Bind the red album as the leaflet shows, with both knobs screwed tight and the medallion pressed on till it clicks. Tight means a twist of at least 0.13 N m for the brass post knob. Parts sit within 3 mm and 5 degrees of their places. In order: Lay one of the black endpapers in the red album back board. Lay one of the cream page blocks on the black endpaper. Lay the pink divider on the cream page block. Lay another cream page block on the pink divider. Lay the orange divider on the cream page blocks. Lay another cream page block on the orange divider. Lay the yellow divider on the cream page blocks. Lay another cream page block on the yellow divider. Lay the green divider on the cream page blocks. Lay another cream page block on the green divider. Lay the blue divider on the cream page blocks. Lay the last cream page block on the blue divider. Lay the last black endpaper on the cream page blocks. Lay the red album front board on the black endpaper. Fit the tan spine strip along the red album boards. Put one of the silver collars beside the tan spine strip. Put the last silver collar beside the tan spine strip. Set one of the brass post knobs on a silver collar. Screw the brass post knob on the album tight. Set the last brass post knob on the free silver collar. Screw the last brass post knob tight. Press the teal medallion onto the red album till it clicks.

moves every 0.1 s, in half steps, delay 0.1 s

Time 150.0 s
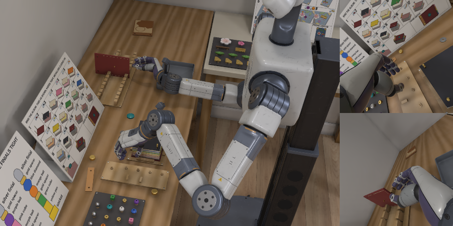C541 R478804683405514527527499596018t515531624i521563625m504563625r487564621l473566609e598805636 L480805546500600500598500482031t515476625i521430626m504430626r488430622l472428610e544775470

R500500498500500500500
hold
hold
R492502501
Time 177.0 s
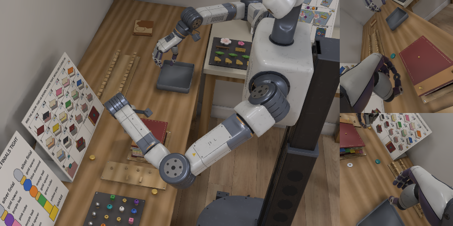C541 R511785658500600500406500466031t515524624i521570626m504570625r488570621l473572609e602746713 L477804575499600500483500402007t518469607i518438609m506455563r490458556l478459551e520765488

L513510469
L505506490
hold
hold
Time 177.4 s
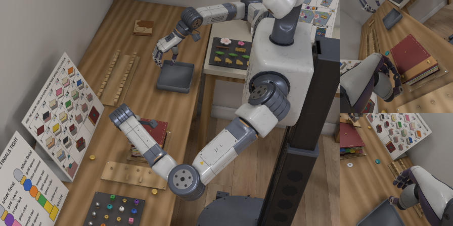C541 R511785658500600500406500466031t515524624i521570626m504570625r488570621l473572609e602746713 L481806566499600500483500402007t518469607i518438609m506455563r490457556l478459551e525765480

hold
L504502498
L510506499500500498500
L514508497
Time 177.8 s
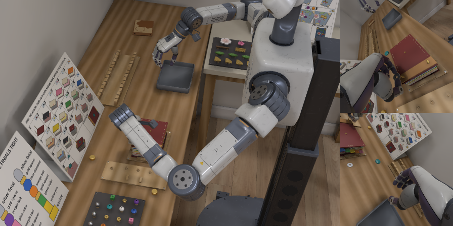C541 R511785658500600500406500466031t515524624i521570626m504570625r488570621l473572609e602746713 L482806565500600500482500402007t518469607i518438609m506455563r490457556l478459551e525766479

L514508497
L510508497
L504508498
L500508500
